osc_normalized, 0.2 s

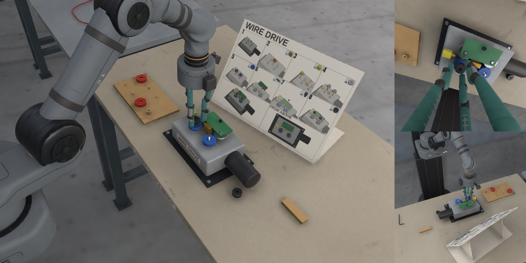R 619 119 114, 0 0 -100, 89 -46 0, 33. Base. Camera 161 -584 877, 39 60 -70, 84 -54 2

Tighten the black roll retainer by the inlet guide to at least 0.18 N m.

[0.002, -0.002, 0.001, 0.003, 0.011, 0.655, 0.48, 0.000, 0.000, 0.000]
